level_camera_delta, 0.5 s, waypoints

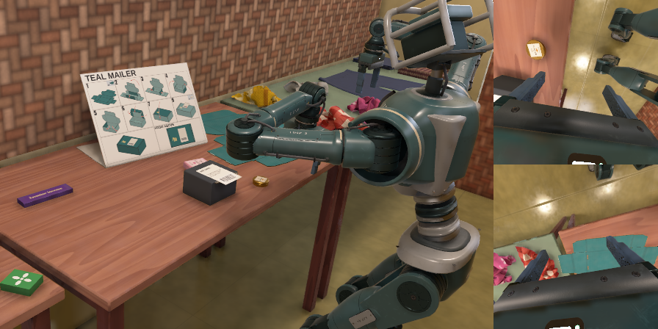R 474 455 1779, 0 100 0, -60 0 -80, 110. L 211 596 1380, -5 100 5, 80 7 -60, 110. Base. Camera 723, 4 41 91, 99 -10 0

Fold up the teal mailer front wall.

R460542534516476542500 L497500500499501502500
